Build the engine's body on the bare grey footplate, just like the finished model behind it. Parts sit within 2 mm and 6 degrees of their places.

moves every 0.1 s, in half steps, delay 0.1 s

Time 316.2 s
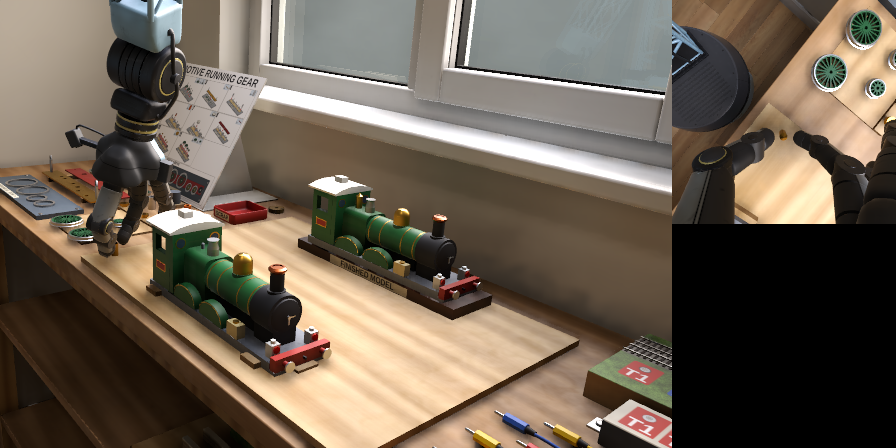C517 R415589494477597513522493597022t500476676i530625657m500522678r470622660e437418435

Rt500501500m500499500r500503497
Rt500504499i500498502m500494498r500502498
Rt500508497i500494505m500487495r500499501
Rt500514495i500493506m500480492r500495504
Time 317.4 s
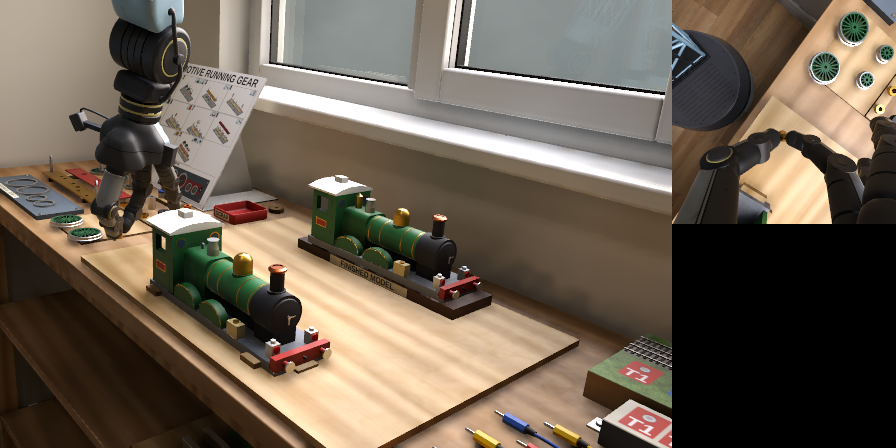C517 R419579491479597514527492596005t500484675i530612666m500512676r470612666e434412427

R585410421500536502500i500492505m500483493r500492505e413428419
R593412417500538502500i500492505r500492505e411436429
R599428413500540502500i500492505r500492505e431454435
R603448411500542500500i500492504r500492504e457472440
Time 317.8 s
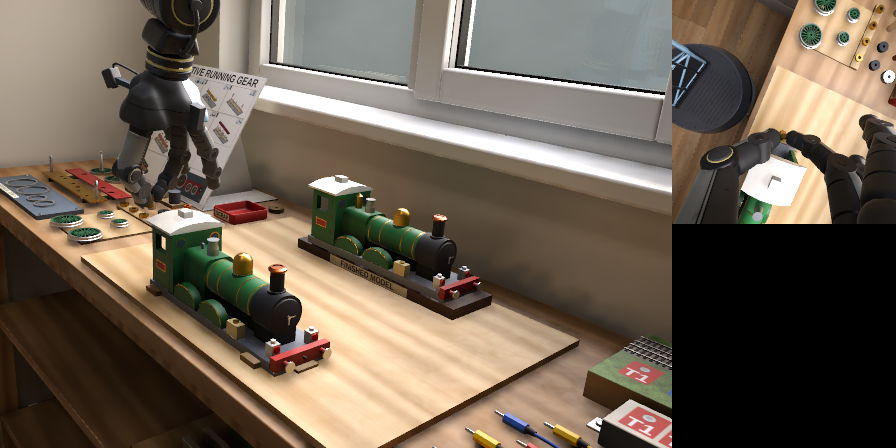C517 R439560473483597520553492585005t500484675i530602673m500512677r470602673e415396407

R595482417498538500500
R579514433498532500500
R552542454498522500500i500497501m500483492r500497501
R530556474500512500500
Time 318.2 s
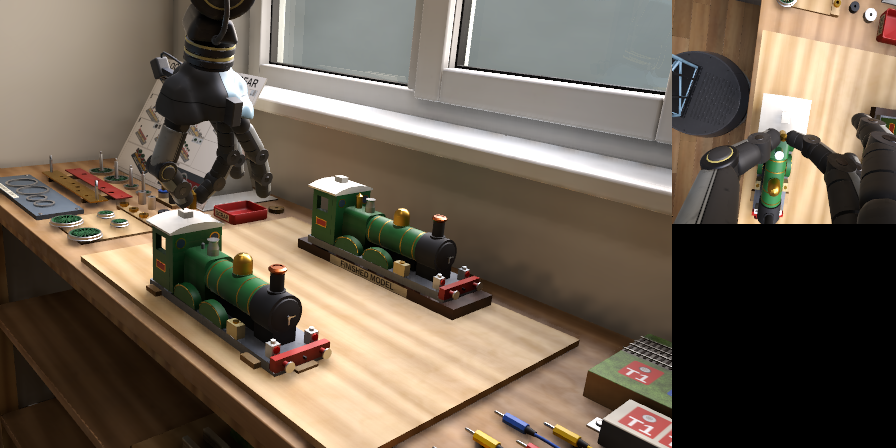C517 R455559460487597523570492571005t500484675i530596676m500512677r470596676e415395400

R510548488
R502532498
R500514500
hold
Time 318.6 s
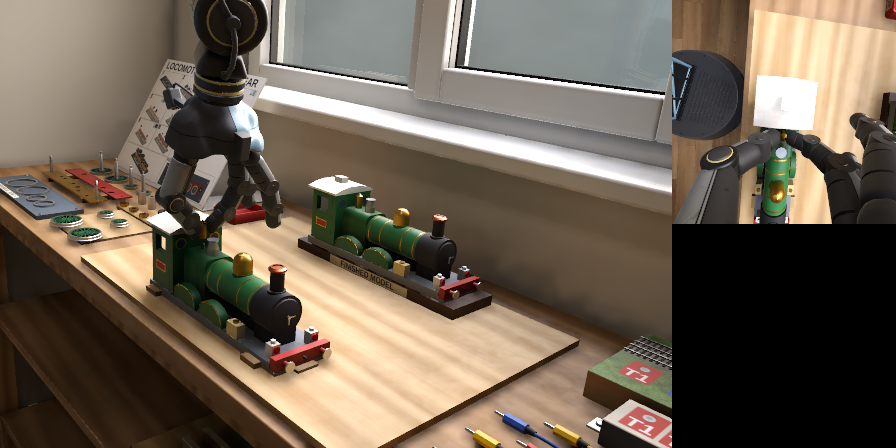C517 R457568458488597523572493569005t500484675i530594676m500512677r470594676e424400400

hold
hold
R500502500500502500500
R500504498
R500506498
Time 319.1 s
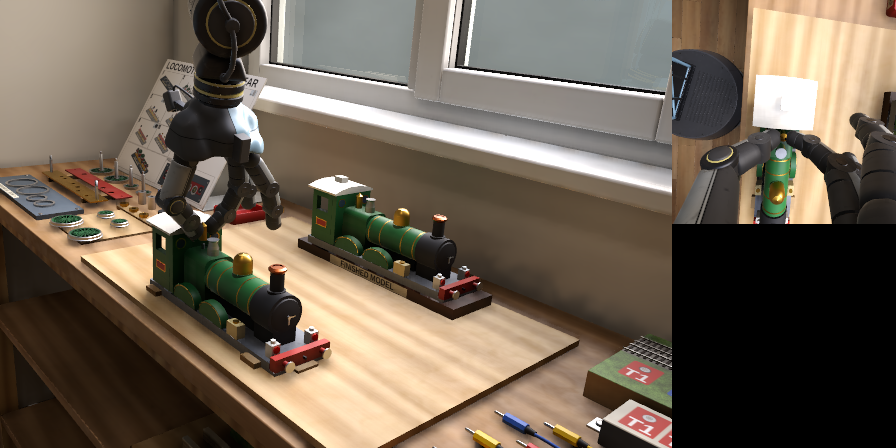C517 R457568458488597523572492569005t500484675i530594676m500512677r470594676e424401400

R502508498502500498500
R502510500
R500510498
R500508500
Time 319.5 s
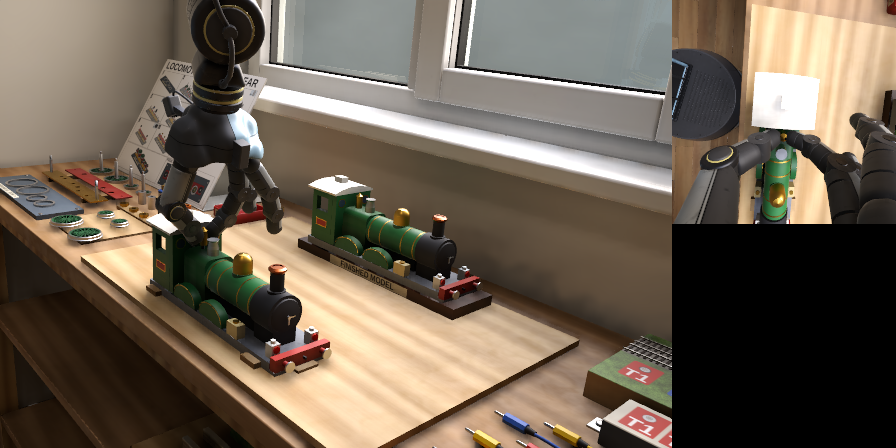C517 R457570457489596524572491569005t500484675i530594676m500512677r470594676e426401400

R500506500
hold
hold
R500500500
hold
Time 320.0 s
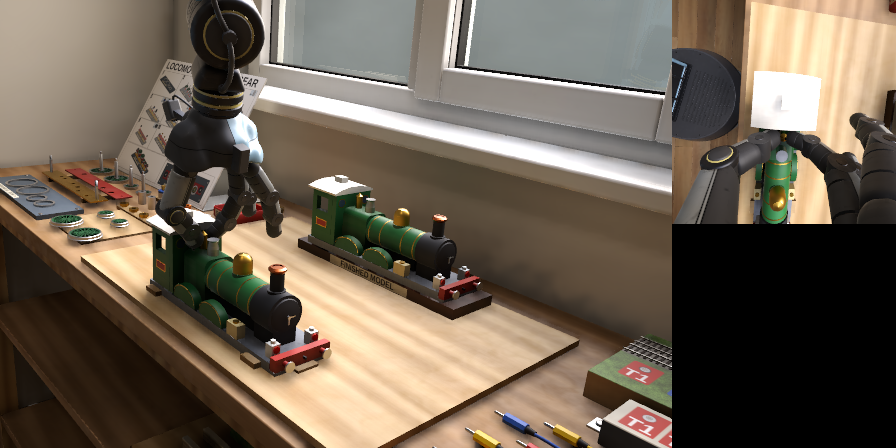C517 R457571457489596524572491569005t500484675i530594676m500512677r470594676e427402400

hold
R500502500t500505498m500491496
R500504500t500501500m500499500
Rt500499500m500501500
hold
Rt500499500m500501500
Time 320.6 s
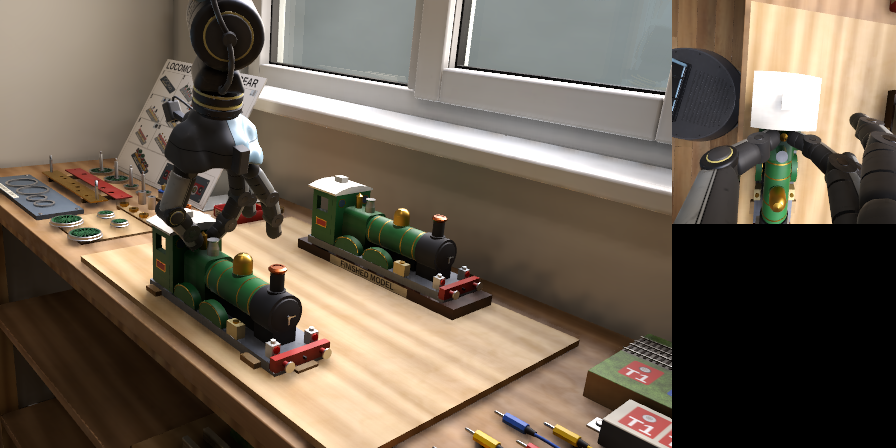C517 R457572457489596524572491569008t500482675i530594676m500514677r470594676e428402400

Rt500499500
Rt500496500m500504500
Rt500495500
Rt500496500i500504498r500504498
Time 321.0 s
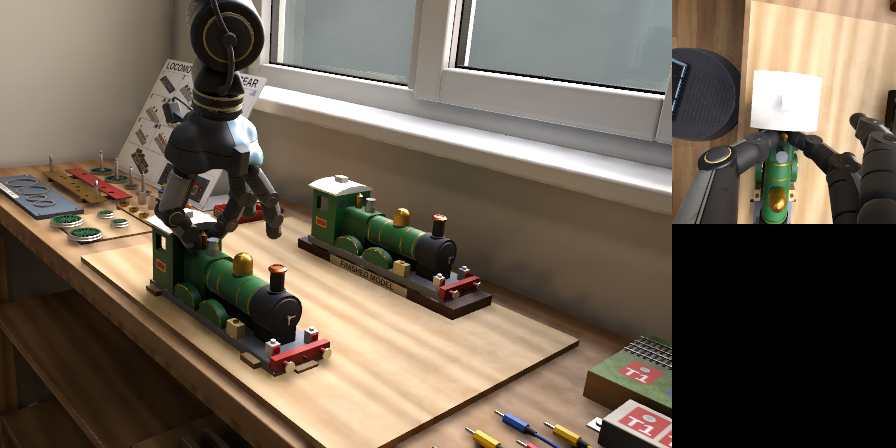C517 R457572457489596524572491569014t500479675i530594676m500517677r470594676e428402400

Rt500498500i500515492m500503500r500515492
Ri500517491m500503501r500517491
R502498498498500500500t500497501i500516490m500506501r500521487
R502494496t500493501i500515490m500508501r500517488
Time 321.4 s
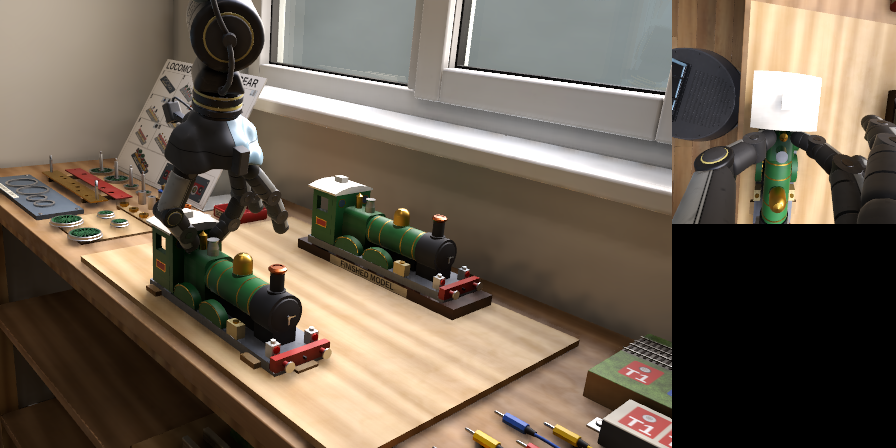C517 R457572457489596524572491569019t500478675i530608669m500520677r470609669e428402400

R506486488494500496500t500490500i500513491m500511500r500512491
R512472476488498494500t500488500i500510492m500511500r500507494
R518454466480498490500t500487500m500512500
R524440458476500488500i500503497
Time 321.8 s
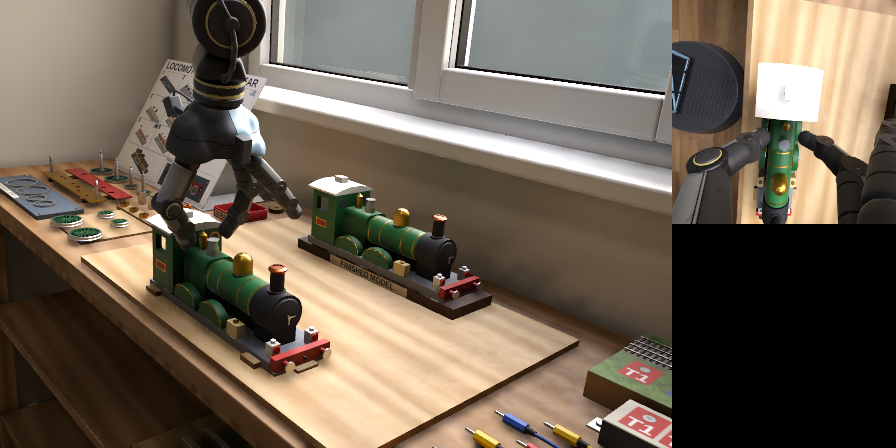C517 R459568454491598518572493570040t500467676i530622660m500531678r470623658e423400402

R522434458474500488500i500503497r500501499
R520432462478500490500
R514432474484500492500m500501500
R508432484490500496500
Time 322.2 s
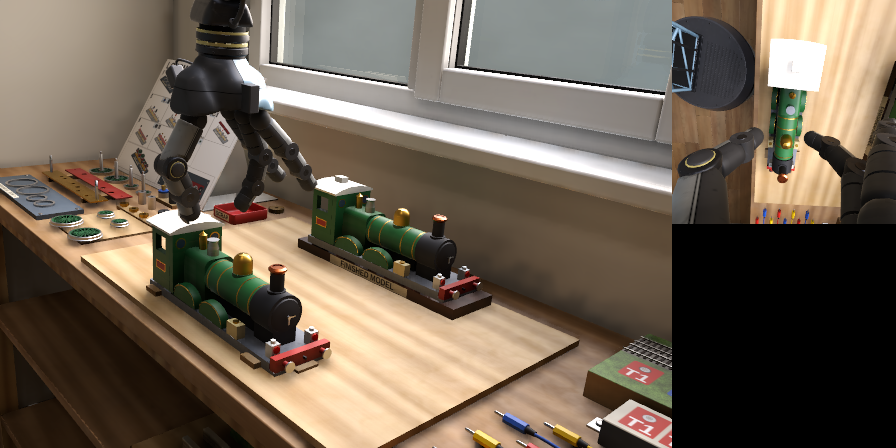C517 R464555446499600504571498570054t500460676i530620661m500538678r470624657e407393406

R502438494i500503497
R502448500
R500464500
R500478500i500503497
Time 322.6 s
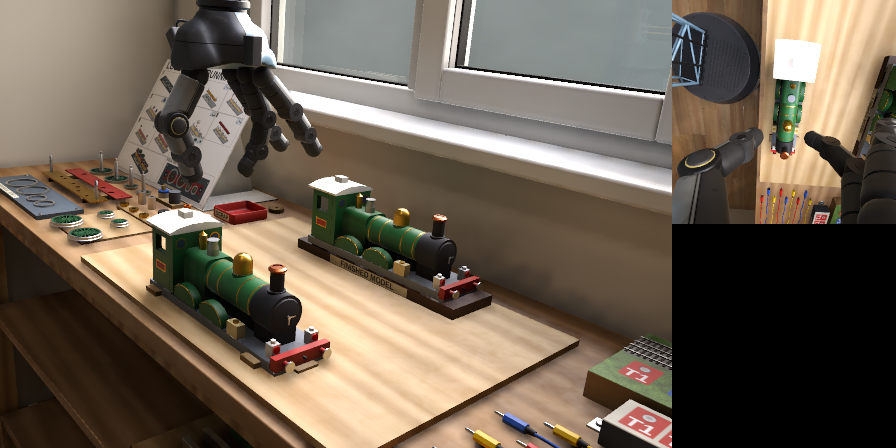C517 R464543445500600501571499570055t500460676i530619662m500538678r470624657e396389404

R500492500
Ri500503497
Ri500503497
hold
hold
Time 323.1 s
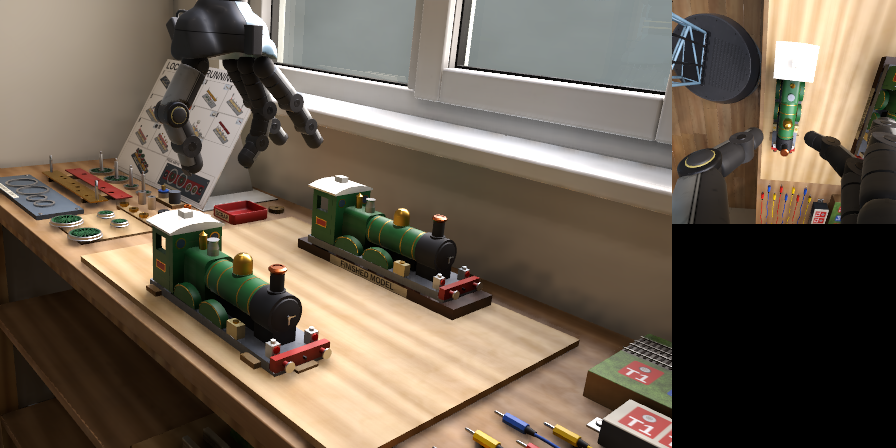C517 R464541445500600501571500570055t500460676i530616664m500538678r470624657e394389403

hold
Ri500506495
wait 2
Ri500505496
Ri500505496
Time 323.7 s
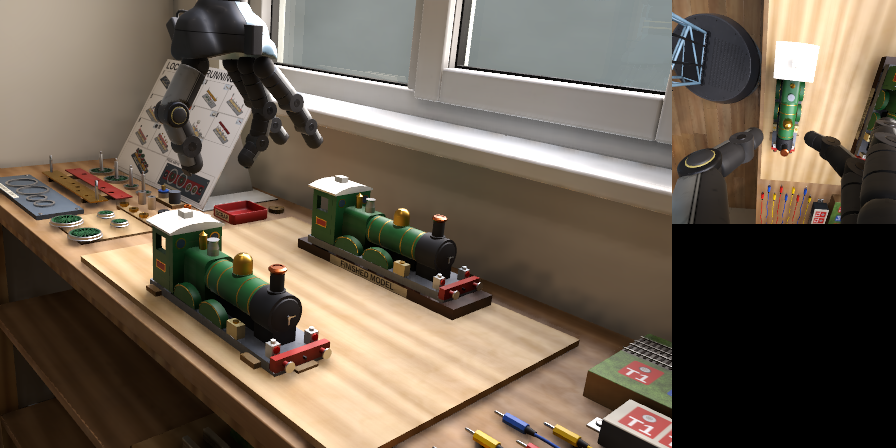C517 R464541445500600501571500570055t500460676i530619662m500538678r470624657e394389403

Ri500505496
Ri500504496
hold
hold
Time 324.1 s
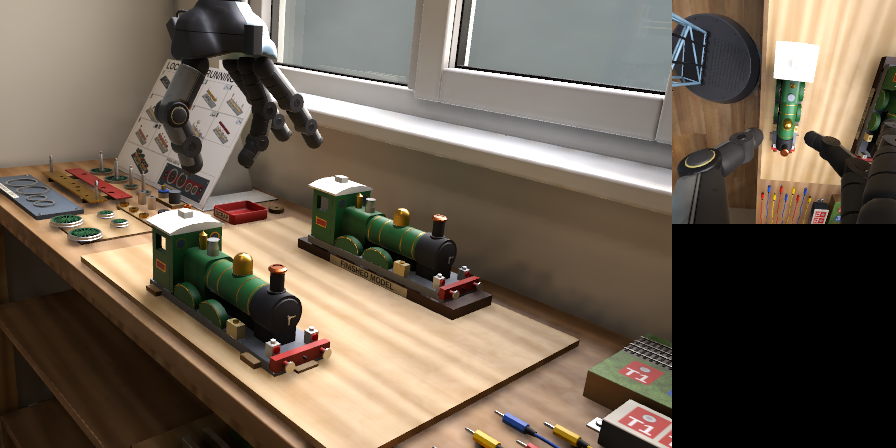C517 R464541445500600501571500570055t500460676i530623658m500538678r470624657e394389403

hold
hold
hold
hold
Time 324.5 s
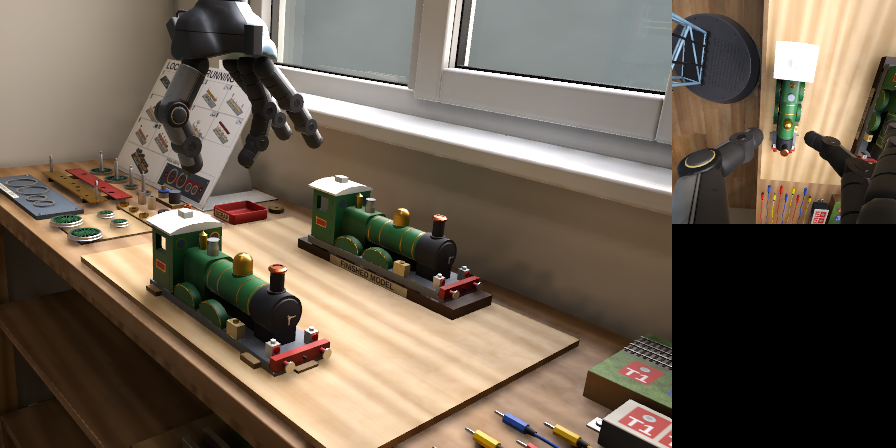C517 R464541445500600501571500570055t500460676i530624657m500538678r470624657e394389403

done
